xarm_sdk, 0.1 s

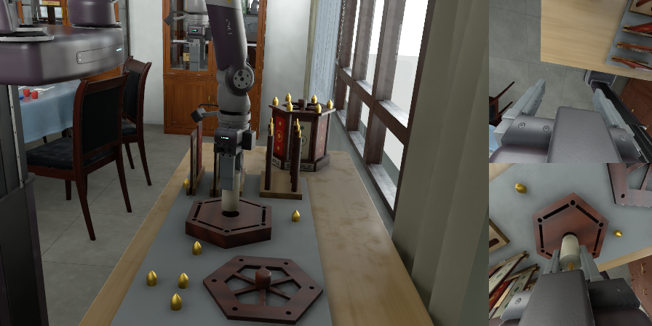R 419 -21 116, -1 -1 -100, -25 -97 1, 37. L 257 490 293, 0 0 -100, 0 -100 0, 94. Base. Camera 497 -927 471, -5 94 -32, 100 7 4
right.set_servo_cartesian([418.6, -20.8, 116.4, 179.4, 0.3, -14.4])
right.set_gripper_position(333)
left.set_servo_cartesian([256.6, 490.2, 293.1, 179.9, 0.1, 0.0])
left.set_gripper_position(850)
base.move(0.0, 0.0, 0.0)

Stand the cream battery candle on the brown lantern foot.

right.set_servo_cartesian([419.4, -20.4, 114.5, 179.5, 0.2, -14.3])
right.set_gripper_position(244)
left.set_servo_cartesian([256.3, 488.9, 293.7, 179.9, 0.1, 0.0])
base.move(0.1, 0.0, 0.0)
